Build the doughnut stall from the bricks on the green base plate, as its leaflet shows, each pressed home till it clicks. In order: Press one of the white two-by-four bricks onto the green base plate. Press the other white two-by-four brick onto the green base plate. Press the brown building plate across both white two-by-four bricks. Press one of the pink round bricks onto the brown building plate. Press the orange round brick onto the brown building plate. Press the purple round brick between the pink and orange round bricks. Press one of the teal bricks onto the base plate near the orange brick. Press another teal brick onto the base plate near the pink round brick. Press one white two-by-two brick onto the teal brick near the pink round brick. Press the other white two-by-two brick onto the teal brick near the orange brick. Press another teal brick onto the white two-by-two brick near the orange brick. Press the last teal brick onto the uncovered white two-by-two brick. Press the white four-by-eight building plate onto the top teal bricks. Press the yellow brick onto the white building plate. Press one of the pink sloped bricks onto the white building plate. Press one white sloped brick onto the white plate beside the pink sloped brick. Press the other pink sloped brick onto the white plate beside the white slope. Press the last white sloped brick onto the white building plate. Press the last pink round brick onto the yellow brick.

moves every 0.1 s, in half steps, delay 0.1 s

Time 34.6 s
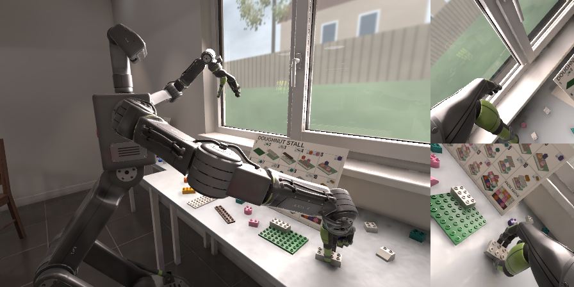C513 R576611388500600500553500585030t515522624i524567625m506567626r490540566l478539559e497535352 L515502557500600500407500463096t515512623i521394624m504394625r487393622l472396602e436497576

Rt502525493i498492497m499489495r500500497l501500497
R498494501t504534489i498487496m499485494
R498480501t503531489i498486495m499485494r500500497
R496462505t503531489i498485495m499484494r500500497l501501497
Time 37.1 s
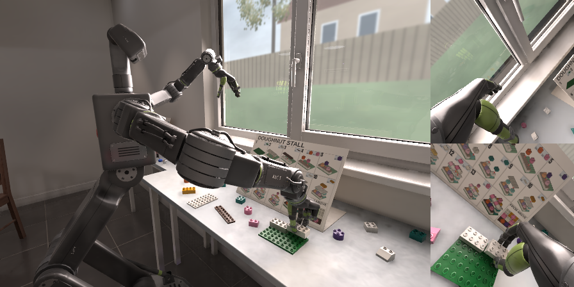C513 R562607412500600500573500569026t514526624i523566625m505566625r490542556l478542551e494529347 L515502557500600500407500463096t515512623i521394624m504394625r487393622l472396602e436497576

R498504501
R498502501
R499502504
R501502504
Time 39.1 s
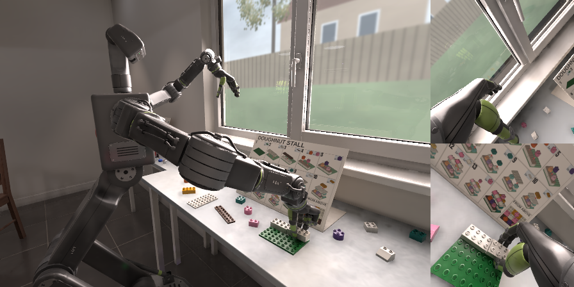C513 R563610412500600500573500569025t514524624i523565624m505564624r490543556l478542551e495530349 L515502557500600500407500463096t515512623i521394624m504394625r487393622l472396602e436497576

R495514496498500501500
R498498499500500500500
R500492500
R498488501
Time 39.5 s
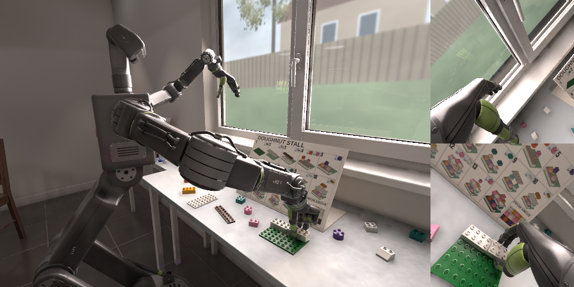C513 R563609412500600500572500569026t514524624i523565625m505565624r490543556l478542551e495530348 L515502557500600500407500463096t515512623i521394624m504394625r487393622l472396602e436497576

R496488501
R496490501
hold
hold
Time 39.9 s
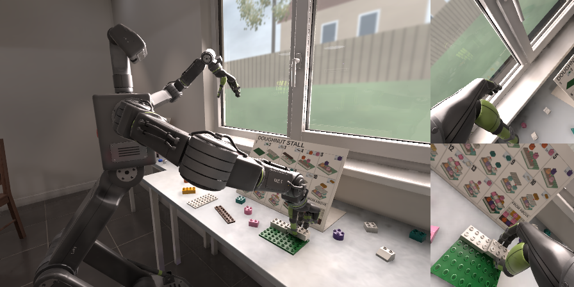C513 R563608412500600500573500569026t515524624i524565625m505565625r490543556l478542551e494529348 L515502557500600500407500463096t515512623i521394624m504394625r487393622l472396602e436497576

hold
R496502499499502496500
R494504498500504494500
R494504498501504496500
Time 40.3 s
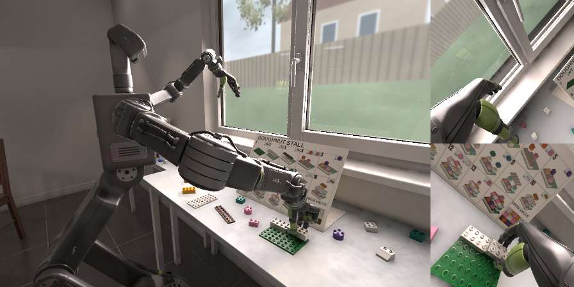C513 R563608412501600500573499568026t515525624i524565625m505565625r490543556l478542551e494529348 L516502557500600500407500463096t515512623i521394624m504394625r487393622l472396602e436497576

R496502499
R501500502
R503500505
R496498505
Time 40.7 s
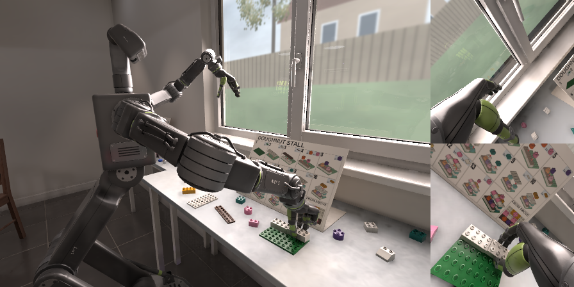C513 R563609412502600500574498567026t515524624i524565625m505565625r490543556l478542551e494530348 L515502557500600500407500463096t515512623i521394624m504394625r487393622l472396602e436497576

R491498502
R491498495
R494498492
R502498492
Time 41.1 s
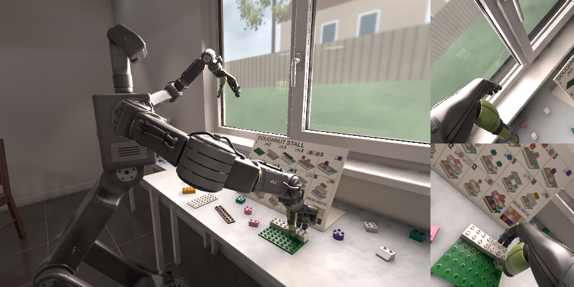C513 R562609411502600500574498567026t515525624i524565625m505565625r490543556l478542551e493529347 L515502557500600500407500463096t515512623i521394624m504394625r487393622l472396602e436497576

R507500496
R502506501t502531489
R495516503498500501500
R494522500
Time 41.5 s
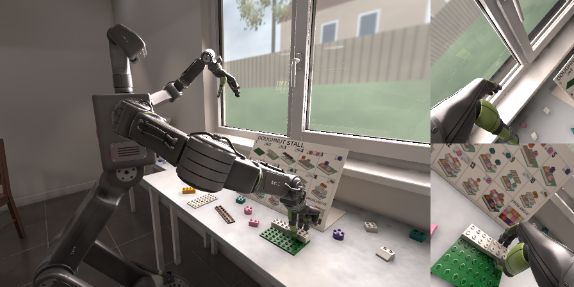C513 R563610411503600500574498567026t514524624i523565625m505565625r490543556l478542551e494530347 L515502557500600500407500463096t515512623i521394624m504394625r487393622l472396602e436497576

R492528498499500504500
R493530496t504532489
R493528496
R493528496497498503500
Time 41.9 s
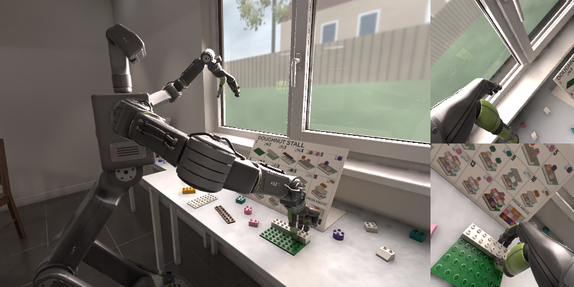C513 R563611411502600500575498567025t514524624i523565625m505565624r490543556l478542551e494530348 L515502557500600500407500463096t515512623i521394624m504394625r487393622l472396602e436497576

hold
hold
R497514497501500504500t503525493i499490497m500489496
R498502499t501509498i500497499m500496499
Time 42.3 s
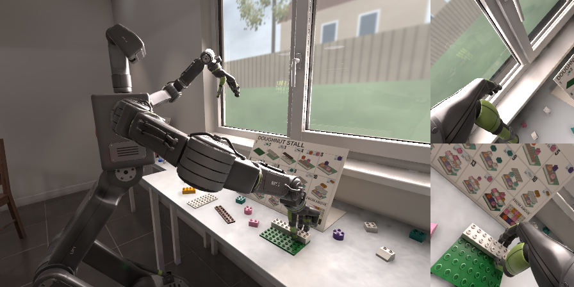C513 R563611411502600499574499567025t514524624i523565625m505565624r490543556l478542551e494530348 L515502557500600500407500463096t515512623i521394624m504394625r487393622l472396602e436497576

R500500500t500499500i500501500m500501500
R498496499t500497500i500503500m500503500
R496478501t499496500i500505500m500505500e497488495
R498458501t500496500i500508501m500509501r500498504l500499504e498478493
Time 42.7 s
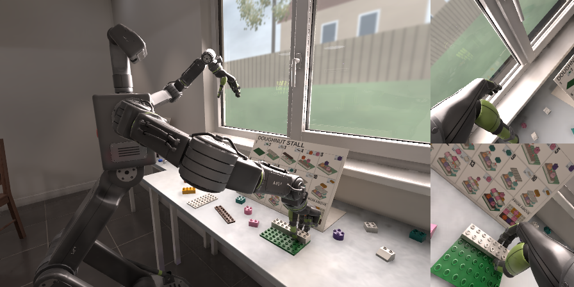C513 R563609411500600500574500567032t514521624i524568625m505567624r490543556l478542551e494529348 L516502557500600500407500463096t515512623i521394624m504394625r487393622l472396602e436497576

R498442501t500498500m501507501r500499504l500499503
R498440499r500498507l501498506
R498452501i500501500l500499503
R498468501t501501500r500500504
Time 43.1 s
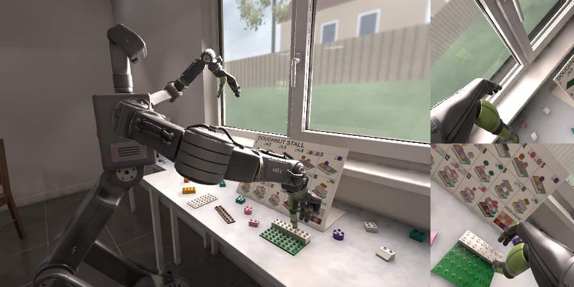C513 R563598411500600500574500567041t514518624i524574626m506574625r490540562l478540556e493525345 L515502557500600500407500463096t515512623i521394624m504394625r487393622l472396602e436497576

Rr500500502l500500502
Rr500500502
Rr500500502
Rr500500502l501500502
hold
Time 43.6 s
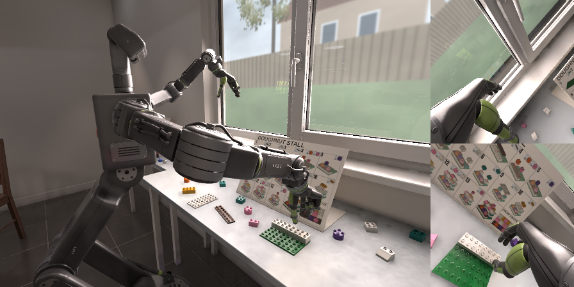C513 R563596411500600500574500567040t515519624i524574625m506574625r490541565l478540558e492525345 L515502557500600500407500463096t515512623i521394624m504394625r487393622l472396602e436497576

Rt500497501i500505501m500496498
Rt500487502i497515502m499483487
Rt500477500i496525500m499471467
Rt500473498i495525497m500475458
Rt500480497i494517496m501487464
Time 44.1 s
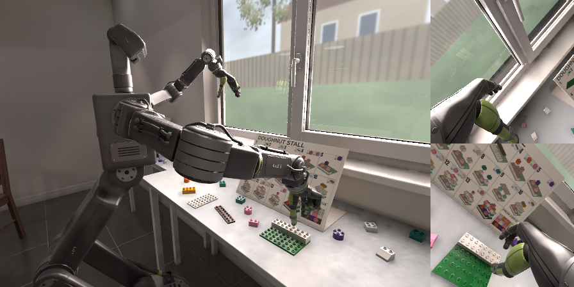C513 R563596411500600500574500567054t515503626i521594627m505550603r490541566l479540559e492525345 L515502557500600500407500463096t515512623i521394624m504394625r487393622l472396602e436497576

Rm501497484
Rm501499494
Rm500500497
hold
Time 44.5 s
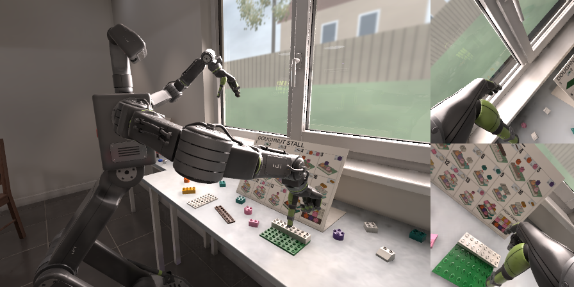C513 R563596411500600500574500567071t515488623i516606623m506543577r490541566l479540559e492525345 L515502557500600500407500463096t515512623i521394624m504394625r487393622l472396602e436497576

hold
Rm500500499
hold
R495488503t500515501i499483500
R488472507501498498500t500517499i499481497
R469468521501494498500t500515497i500483494
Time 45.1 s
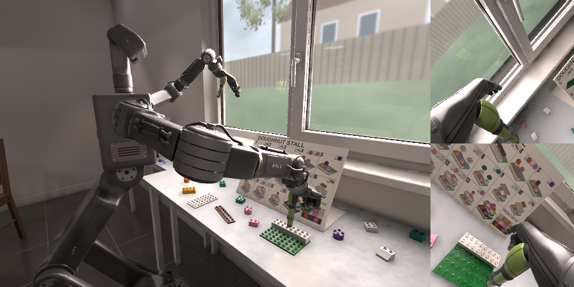C513 R562595411500600500574500567059t515495624i515596624m506543574r490541566l479540559e492524344 L516502557500600500407500463096t515512623i521394624m504394625r487393622l472396602e436497576

R444478537500488500500t500510492i501486484
R427496548500484500500t501512484i502489486
R419510554500482500500t501511486i501490490
R414518555499480502500t501511490i501493497
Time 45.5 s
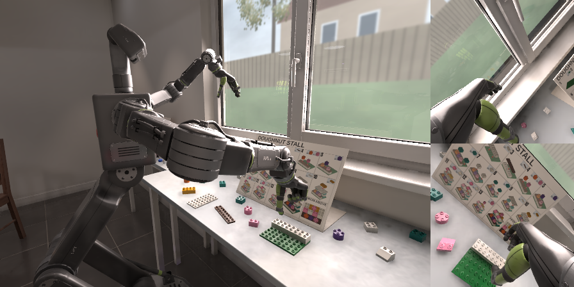C513 R550592419501600500567499574032t516513613i516576608m506543574r490541566l479540559e489524343 L515502557500600500407500463096t515512623i521394624m504394625r487393622l472396602e436497576

R414522555499480502500t500506498i500499500
R416522558502482501500t500504499i501494499m500500499r500500499l500500499
R416520558502482501500i500498501m500501500r500499500l500499500
R414520557500480500500t500502499i500498500m500500501
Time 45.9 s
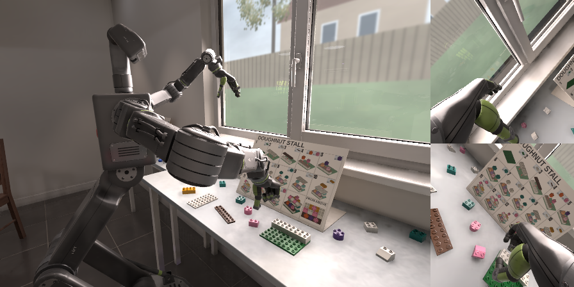C513 R534597430501600500557500582022t516521607i517572607m506543574r490541566l479540559e490526343 L515502557500600500407500463096t515512623i521394624m504394625r487393622l472396602e436497576

R414520555500480500500m500500501e521520522
R415524553500482500500t501505499i501494498m500500498r500501498l501501499e524524527
R417528554500482500500t501501500i500501500m500500499r500501500l501500500
R430534545500484500500i500501500
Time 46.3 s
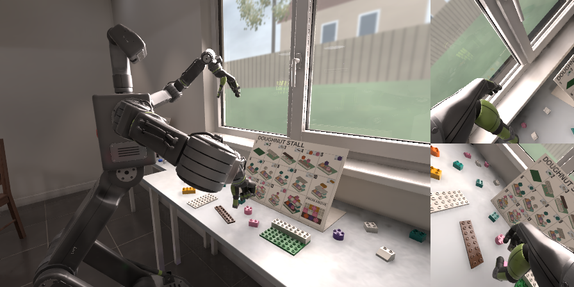C513 R516602442501600500545500589018t516523606i517569607m506544574r490540566l478539559e494530348 L515502557500600500407500463096t515512623i521394624m504394625r487393622l472396602e436497576

R450538532500488500500m500500501r500500501l500500501
R472532517
R488520505
R496510501
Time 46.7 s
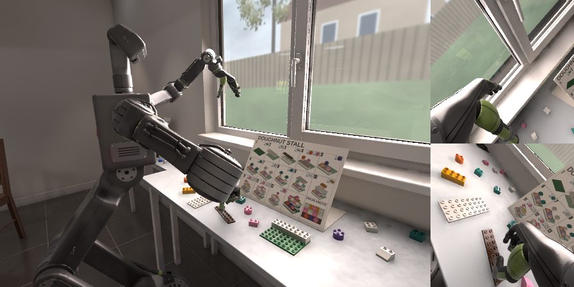C513 R505609450501600500537500593018t517523606i517570607m506544574r490540566l479539560e497538354 L515502557500600500407500463096t515512623i521394624m504394625r487393622l472396602e436497576

R498502499
hold
hold
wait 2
R496510499500498500500
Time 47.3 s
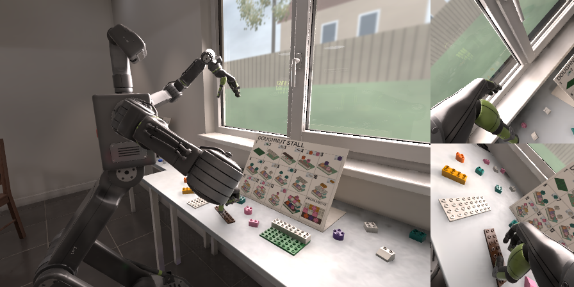C513 R504611450501600500537500593018t517523606i517570607m506544574r490540566l479539560e497539354 L515502557500600500407500463096t515512623i521394624m504394625r487393622l472396602e436497576

R494520498499498502500
R496520499
R499514498
R499510498
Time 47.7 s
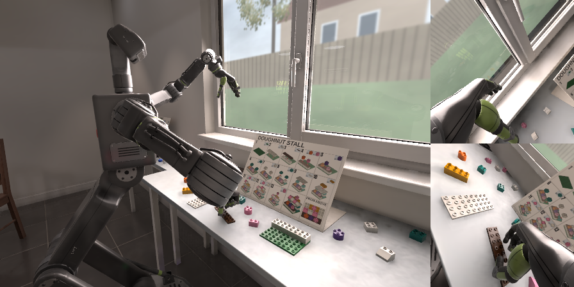C513 R504614449500600500536500593018t517523606i517570607m506544574r490540566l479539560e497540354 L515502557500600500407500463096t515512623i521394624m504394625r487393622l472396602e436497576

R498508499t500505500i500496500
R500506500
R500502500i500496500
Rt500501499i500499500
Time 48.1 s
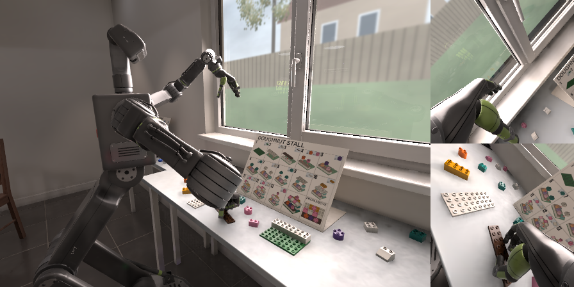C513 R504616449500600500536500593016t517525606i517568607m506544574r490540566l479539560e497541355 L515502557500600500407500463096t515512623i521394624m504394625r487393622l472396602e436497576

R498500499t500503499i500497499m500500498r500500498l500500498
R498498499t500504499m500500497r500500497
Rm500500497l500500497
Ri500496499m500500498r500500497
Rm500500498
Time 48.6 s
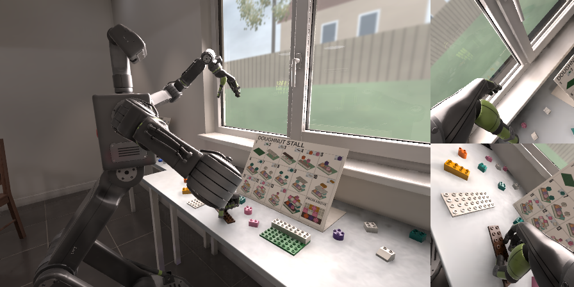C513 R504616449500600500537500593015t517525606i517568607m506544571r490540564l478539558e497541355 L515502557500600500407500463096t515512623i521394624m504394625r487393622l472396602e436497576

Rl501501499
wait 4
R499500498
hold
hold
R498496499
R498494499
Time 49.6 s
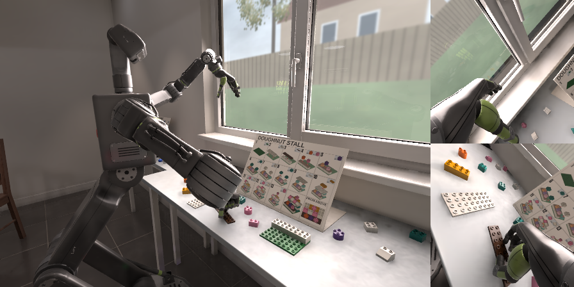C513 R504616449500600500536500593015t517525607i517568607m506544569r490540562l479540556e497541354 L515502557500600500407500463096t515512623i521394624m504394625r487393622l472396602e436497576

R500488500
R500480500t501506498i501495499m500500499r500501499
R505468497500498500500
R513460489500496500500t501507498i501494498m500500498r500501498l500500499
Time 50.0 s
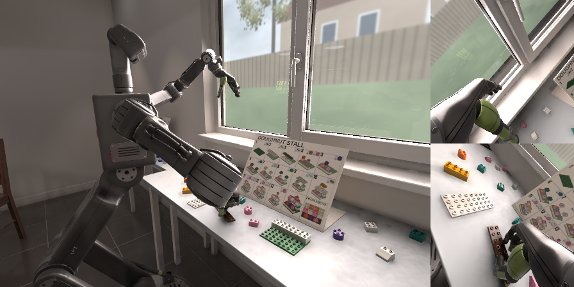C513 R504614449500600500537500593015t517525607i517567608m506544569r490541562l479540556e497540354 L515502557500600500407500463096t515512623i521394624m504394625r487393622l472396602e436497576

R540462474500492500500t500508497i501493497l500500498
R565470460500490500500
R582478450500488500500t500509497i501491497m500500498r500500498
R586484445500486500500
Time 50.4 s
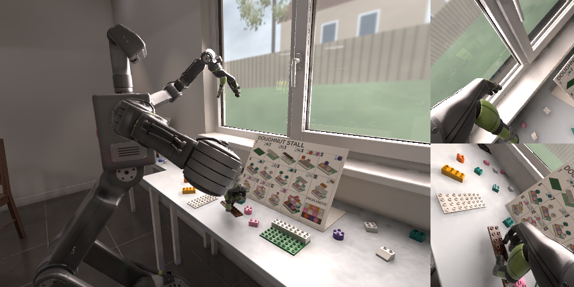C513 R515606443500600500530501595015t517526607i517568608m506544567r490542560l479540554e495530349 L515502557500600500407500463096t515512623i521394624m504394625r487393622l472396602e436497576

R590484444500486500500t501510496i502490495m500501498r500501498l500501498
R590486444500486500500
R588486445500486500500t501512495i502488494m500501498r500501498
R588486445500484500500
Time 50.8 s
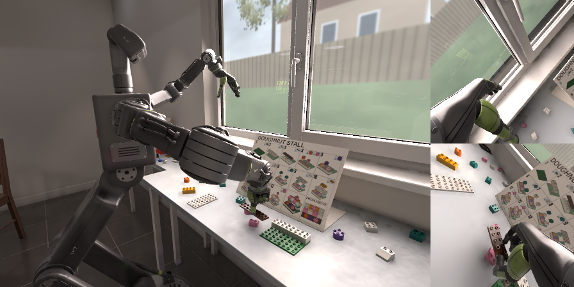C513 R532604432500600499522501598015t517526607i517567608m506545565r490542558l478541552e495526348 L515502557500600500407500463096t515512623i521394624m504394625r487393622l472396602e436497576

R586488445500484500500
R583494448501486498500e524504525
R565510460501488498500e527508530
R542522474501492498500e520518526
